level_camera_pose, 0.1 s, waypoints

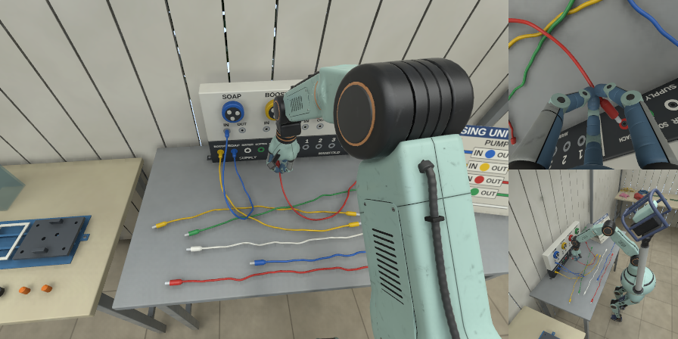R 92 588 519, 0 100 6, -52 -5 85, 0, tips 0 -5 147, 11 4 146, -6 4 148. Base. Head -6 49. Camera 676, 0 75 66, 100 0 0
R523647380500600506448495585000t500500500i500500500m500500500 B500500500 E500500

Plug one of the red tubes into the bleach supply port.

R522654390500600508453493588006t500514492i481492489m518489487 E496499
